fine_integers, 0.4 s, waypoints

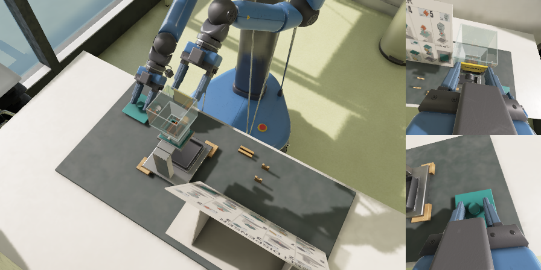R 493 -237 785, 77 -11 -63, -14 -99 0, 44. L 546 -21 1036, 79 -11 -61, -14 -99 0, 59. Base. Camera 1066 262 1806, -46 -21 -86, -41 91 0
49259,-23676,78512,27795,-1909,13159,4429,54639,-2139,103583,27528,-1996,13655,5889,0,0,0

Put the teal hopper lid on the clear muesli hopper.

49147,-23696,78505,27787,-1897,13194,0,54591,-2126,102610,27529,-2009,13656,4890,-14,0,2
